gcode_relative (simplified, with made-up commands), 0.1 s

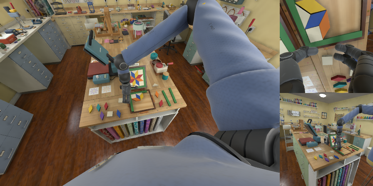R 599 -21 46, 0 0 -100, -95 30 0, 45, tips 0 -35 159, 15 33 160, -15 33 160. Base. Head -12 53. Camera 130 -22 719, 59 -13 -80, -22 -98 0

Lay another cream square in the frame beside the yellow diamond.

G91 G1 X2.8 Y20.6 Z-0.7 A-0.2 B0.1 C1.6 S45.7
